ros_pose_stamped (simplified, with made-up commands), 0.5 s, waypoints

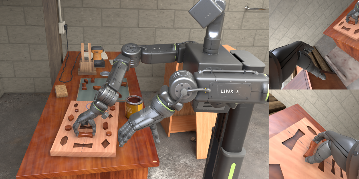R 565 106 44, 0 0 -100, 100 3 0, 56, tips 13 5 105, 20 74 105, 5 73 105, -8 36 47, -18 35 43. L 353 446 272, 0 0 -100, -100 0 0, 81, tips 13 10 103, 18 -89 104, 3 -90 105, -11 -90 102, -24 -88 86. Base. Camera 393 1040 720, -3 -90 -44, -100 1 4
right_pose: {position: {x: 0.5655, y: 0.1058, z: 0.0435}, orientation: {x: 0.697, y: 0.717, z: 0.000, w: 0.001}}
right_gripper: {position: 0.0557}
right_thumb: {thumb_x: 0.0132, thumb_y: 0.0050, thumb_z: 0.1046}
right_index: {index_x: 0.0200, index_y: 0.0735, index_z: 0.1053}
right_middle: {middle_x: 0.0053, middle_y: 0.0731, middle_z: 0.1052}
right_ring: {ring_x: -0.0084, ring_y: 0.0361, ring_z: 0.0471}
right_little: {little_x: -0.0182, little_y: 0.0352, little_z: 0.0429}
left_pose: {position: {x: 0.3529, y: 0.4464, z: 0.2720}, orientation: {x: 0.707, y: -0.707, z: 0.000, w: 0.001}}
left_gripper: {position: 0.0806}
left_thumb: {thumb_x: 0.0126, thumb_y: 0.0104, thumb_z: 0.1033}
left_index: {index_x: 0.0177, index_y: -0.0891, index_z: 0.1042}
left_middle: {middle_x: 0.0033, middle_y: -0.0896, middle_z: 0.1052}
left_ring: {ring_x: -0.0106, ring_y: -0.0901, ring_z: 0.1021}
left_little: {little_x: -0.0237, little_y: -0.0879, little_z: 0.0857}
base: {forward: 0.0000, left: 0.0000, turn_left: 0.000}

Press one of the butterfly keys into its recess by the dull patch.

right_pose: {position: {x: 0.5649, y: 0.1058, z: 0.0400}, orientation: {x: 0.697, y: 0.717, z: 0.000, w: 0.001}}
right_gripper: {position: 0.0414}
right_thumb: {thumb_x: 0.0132, thumb_y: 0.0116, thumb_z: 0.1046}
right_index: {index_x: 0.0200, index_y: 0.0710, index_z: 0.1053}
right_middle: {middle_x: 0.0053, middle_y: 0.0696, middle_z: 0.1047}
right_ring: {ring_x: -0.0085, ring_y: 0.0363, ring_z: 0.0470}
right_little: {little_x: -0.0177, little_y: 0.0342, little_z: 0.0439}
left_pose: {position: {x: 0.3529, y: 0.4463, z: 0.2720}, orientation: {x: 0.707, y: -0.708, z: 0.000, w: 0.001}}
base: {forward: -0.0002, left: 0.0003, turn_left: 0.000}
